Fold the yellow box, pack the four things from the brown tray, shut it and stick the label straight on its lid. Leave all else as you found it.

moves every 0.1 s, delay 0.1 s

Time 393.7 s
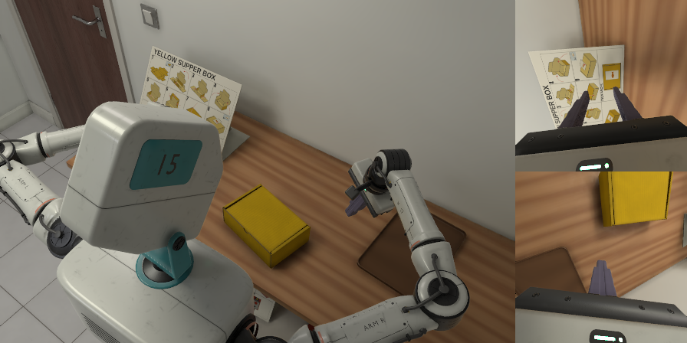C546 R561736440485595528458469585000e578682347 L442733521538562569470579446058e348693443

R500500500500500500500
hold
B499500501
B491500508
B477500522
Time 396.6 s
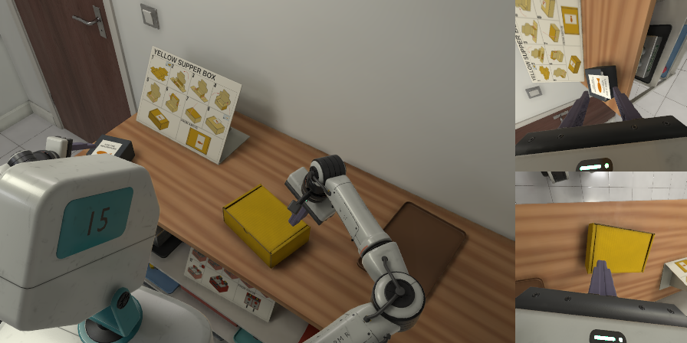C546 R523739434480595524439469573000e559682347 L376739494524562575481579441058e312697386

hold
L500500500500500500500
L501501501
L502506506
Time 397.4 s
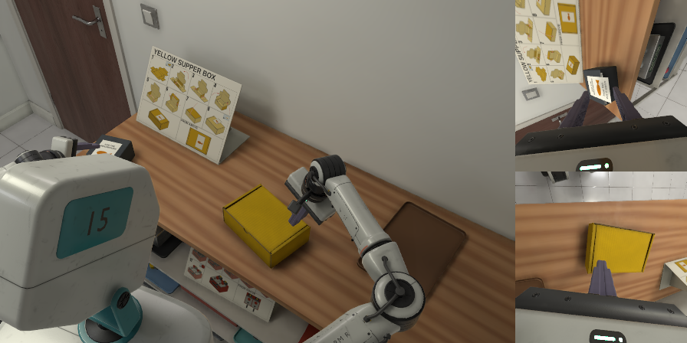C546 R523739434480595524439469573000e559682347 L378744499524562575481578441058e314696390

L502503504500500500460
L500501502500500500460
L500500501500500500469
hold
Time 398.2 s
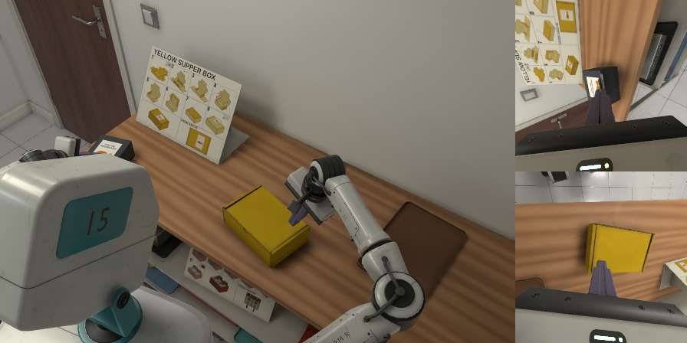C546 R523739434480595524439469573000e559682347 L379745501524562575481578441000e315694393

hold
L499492498
L498483494
L496475487500500500500
L496468484
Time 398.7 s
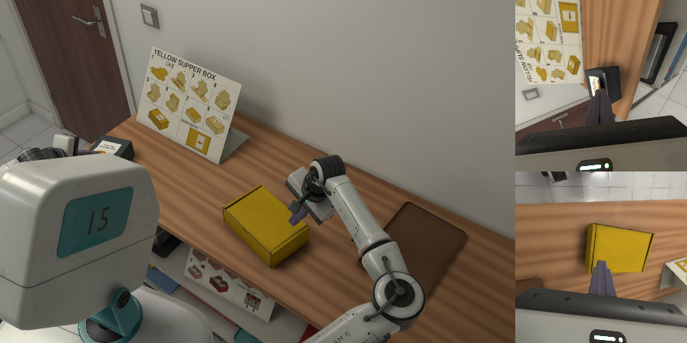C546 R523739434480595524439469573000e559682347 L378741500524562575481578441000e314695391

L502467480500501500500
L512469477500502500500
L530480477500504500500
L545492479500506500500
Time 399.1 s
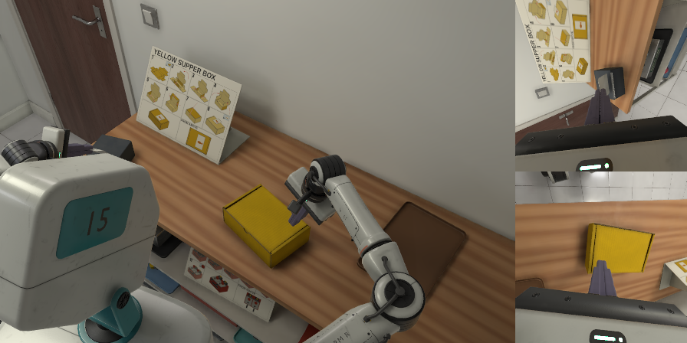C546 R523739434480595524439469573000e559682347 L380727491526561575480579442000e312697386

L551499480500507500500
L552501479500507500500
L553501480500507500500e517480523
L553501480499506500500
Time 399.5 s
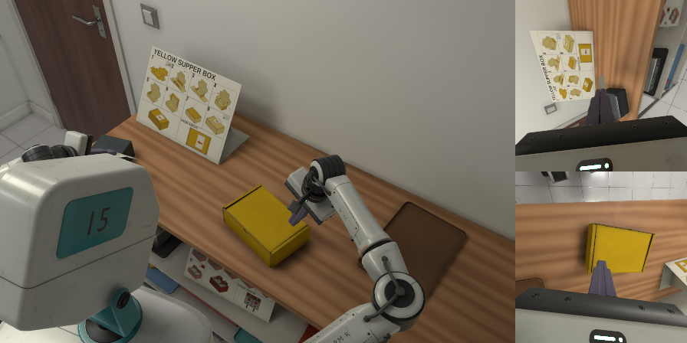C546 R523739434480595524439469573000e559682347 L401725482532561572474579444000e316692394

L552500480500506499500
L552501479500507499500
L552501479500507500500e529480525
L552501480500507500500e534480525
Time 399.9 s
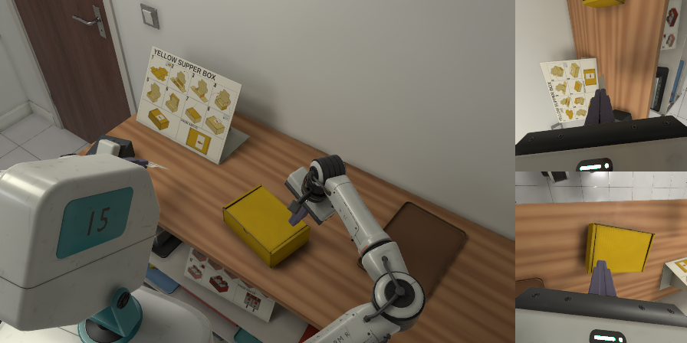C546 R523739434480595524439469573000e559682347 L425725473539561568470579447000e326683405

L552500480500507500500e536484524
L552500479500507499500e540486522
L552500480500507499500e541487519
L552500480500507500500e543490518
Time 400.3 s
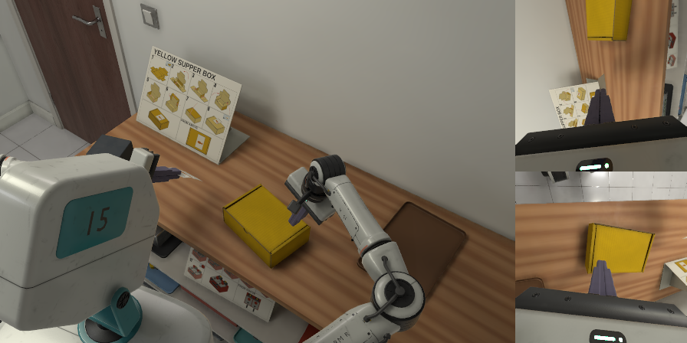C546 R523739434480595524439469573000e559682347 L448726464546562564464579450000e343675417

L551501479500507500500e544491515
L551500479500507499500e544493512
L552500479500507499500e546494509
L552500479500507500500e547495506
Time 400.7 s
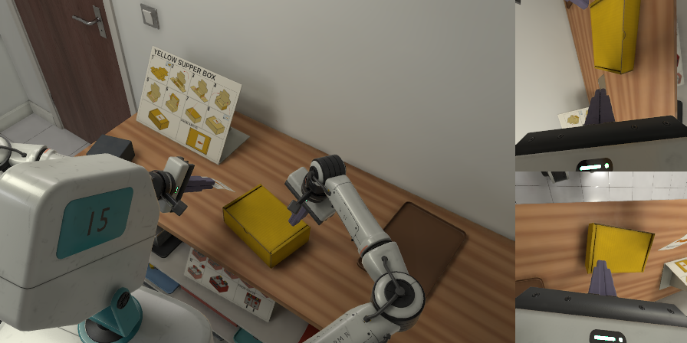C546 R523739434480595524439469573000e559682347 L472726455552562559459579454000e363670424

L551501479500506500500e545498504
L550500480500506500500e544499501
L543500483500506499500e537501499
L533500487500505499500e527501498
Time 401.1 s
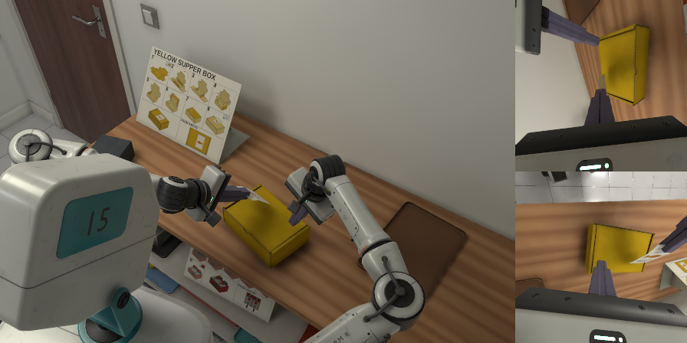C546 R523739434480595524439469573000e559682347 L495726446557562554455578458000e384669426

L521500492
L512500495500502500500
L505500497
L502499499
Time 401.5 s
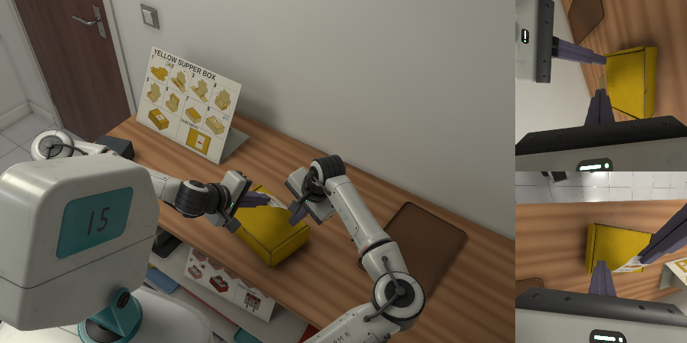C546 R523739434480595524439469573000e559682347 L506727442560562551453579460000e393669425

hold
hold
hold
hold
L500506500
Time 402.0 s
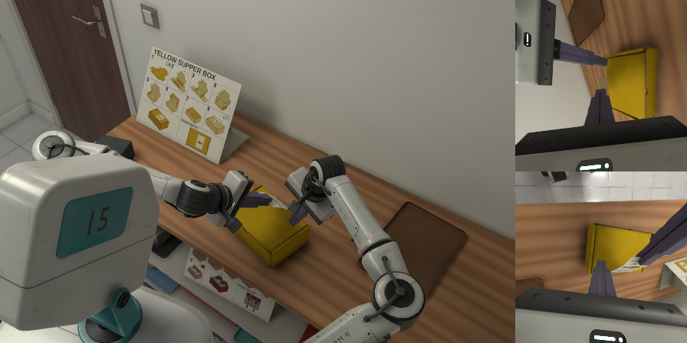C546 R523739434480595524439469573000e559682347 L506726442560562550453579460000e394669425

L500511499
L500513499
L500512499
L498512497501501499500
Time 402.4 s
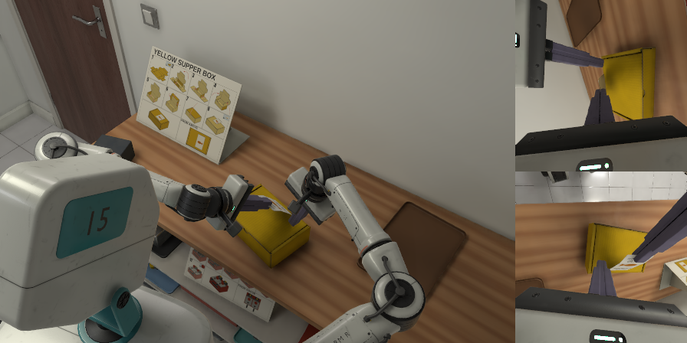C546 R523739434480595524439469573000e559682347 L506730442560562550453579460000e394671426

L496513495
L493516494500500500500
R499500502 L491519493
R493502511 L492520493
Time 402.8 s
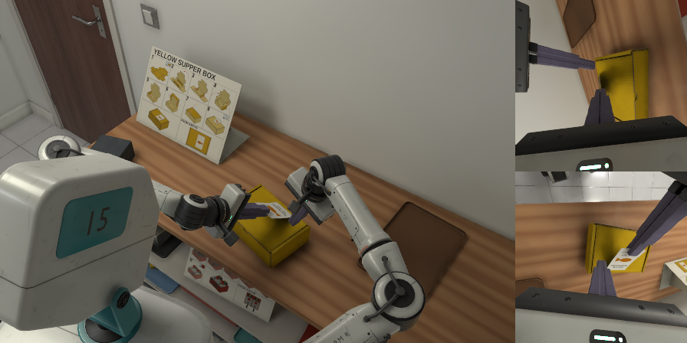C546 R523739434480595524439469573000e559682347 L505736440561561550453579461000e394675427

R486505522 L494519495
R482509528 L496517498e502507501
R482512527 L498514499
R487515519 L500507499
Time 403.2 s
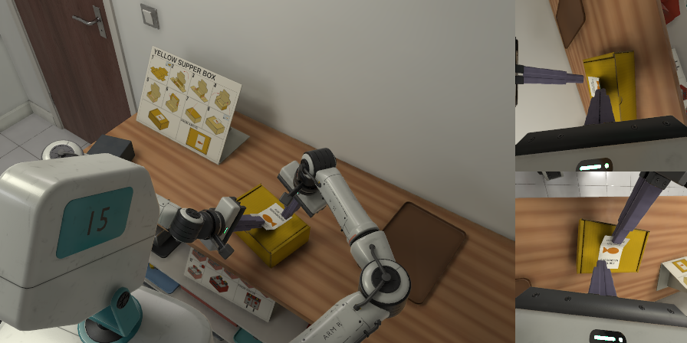C546 R518741442480595523439469573000e554683355 L502745438561561550453579461000e394680428

R493516511
R497515505
R499511502
R500507500 L500504499
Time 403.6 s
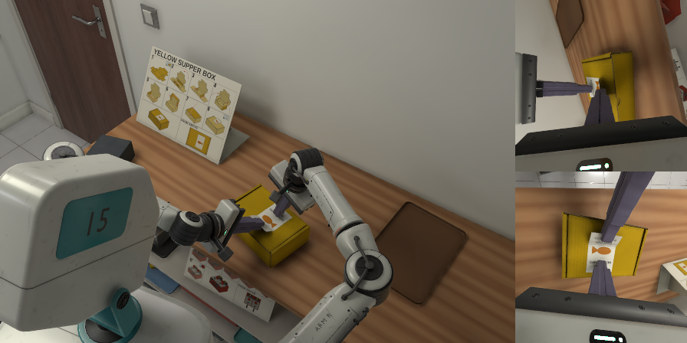C546 R513747448480595523439469573000e550686361 L502746437562560551454580461000e394680428

hold
hold
L500503499499500502514
hold
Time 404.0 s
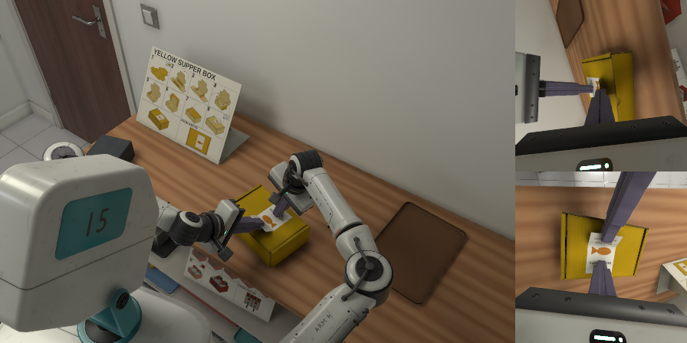C546 R513748448480595524439469573000e550687361 L502746437562560551454580461000e394681428

L500502499
L499502499
L496499496
L492496493
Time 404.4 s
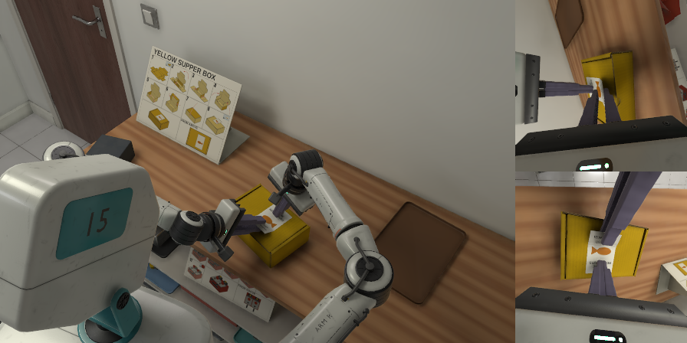C546 R513748448480595524439469573000e550687361 L502746437561561551453580461014e394680428

L490493492
L493493495
L496496498
L499499499
